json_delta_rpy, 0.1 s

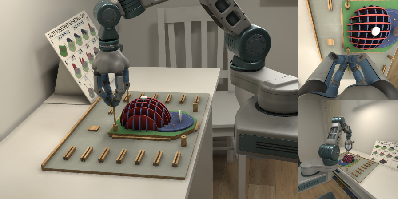R 528 183 887, 0 0 -100, -83 56 0, 0, tips 0 -9 157, 8 0 157, 0 11 157, -11 0 157. Base. Camera -162 1407 1426, 39 -84 -36, -91 -41 -5

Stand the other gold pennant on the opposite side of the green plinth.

{"arm": {"position": {"x": 0.0, "y": -0.9, "z": -2.1}, "rotation": {"roll": 0.5, "pitch": 0.2, "yaw": -0.5}}}
